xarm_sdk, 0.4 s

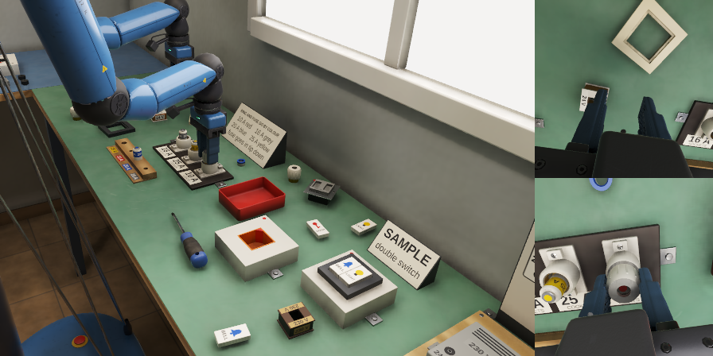R 452 -21 59, -1 0 -100, 6 -100 0, 34. L 534 338 122, 0 0 -100, -1 -100 0, 38. Base. Camera -29 -1013 635, 48 72 -50, 84 -54 4
right.set_servo_cartesian([452.1, -21.5, 59.5, -180.0, 0.3, 3.2])
right.set_gripper_position(308)
left.set_servo_cartesian([534.0, 337.7, 122.1, 179.9, -0.2, -0.3])
left.set_gripper_position(341)
base.move(0.0, 0.0, 0.0)

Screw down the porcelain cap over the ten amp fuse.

right.set_servo_cartesian([453.9, -24.4, 60.1, -180.0, 0.4, -18.0])
right.set_gripper_position(0)
left.set_servo_cartesian([534.5, 336.9, 122.1, 180.0, -0.2, -0.3])
base.move(0.0, -0.1, 0.0)
